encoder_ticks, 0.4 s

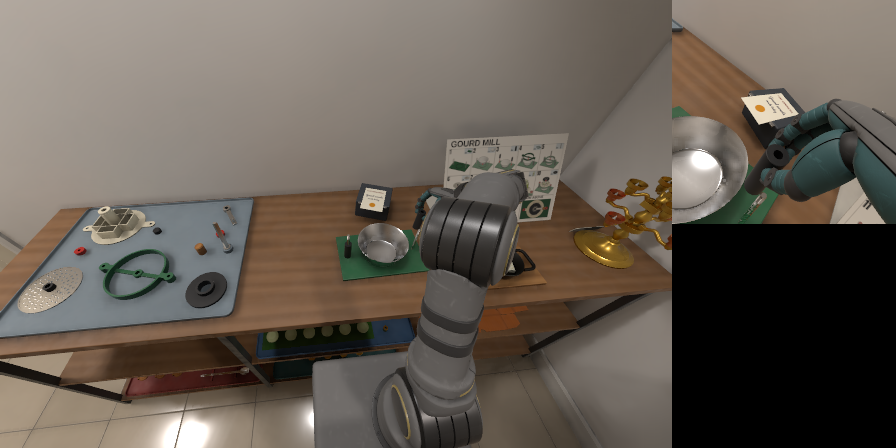R joints -5 23 -49 101 68 69 -75, 480 -140 177, 0 35 -94, 98 19 7, 14, tips 13 27 104, 20 55 105, 6 53 105. Torso joints 488. Base. Head -6 47. Camera 19 150 660, 68 -7 -73, -10 -99 0
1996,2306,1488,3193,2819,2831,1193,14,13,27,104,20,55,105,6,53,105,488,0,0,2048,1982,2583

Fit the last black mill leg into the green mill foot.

2015,2323,1488,3181,2833,2830,1193,0,14,38,101,19,48,103,6,47,103,488,0,0,2048,1981,2582
